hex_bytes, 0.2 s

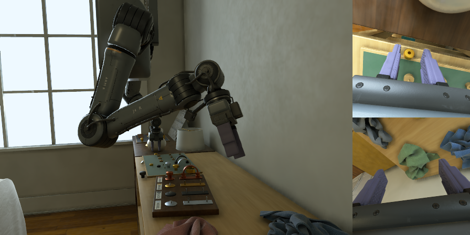R 139 149 649, 24 90 -37, 34 27 90, 94. L -156 400 1902, -5 98 21, 97 0 23, 38. Base. Camera 448, 0 9 100, 100 3 0

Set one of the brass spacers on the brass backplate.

8008008008008008000007FF7F07F87517D38A7993800800800
